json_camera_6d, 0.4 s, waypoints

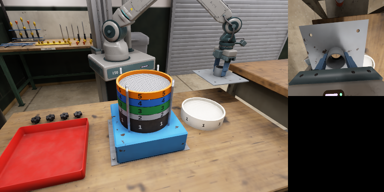R 398 -128 815, -1 87 49, 24 48 -84, 54. Base. Camera 461, 1 -87 -50
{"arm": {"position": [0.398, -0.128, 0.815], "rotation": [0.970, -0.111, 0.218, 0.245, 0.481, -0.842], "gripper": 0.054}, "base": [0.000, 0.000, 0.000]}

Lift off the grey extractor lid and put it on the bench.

{"arm": {"position": [0.434, -0.062, 0.885], "rotation": [0.968, -0.122, 0.221, 0.253, 0.476, -0.842], "gripper": 0.044}, "base": [0.000, 0.000, 0.000]}
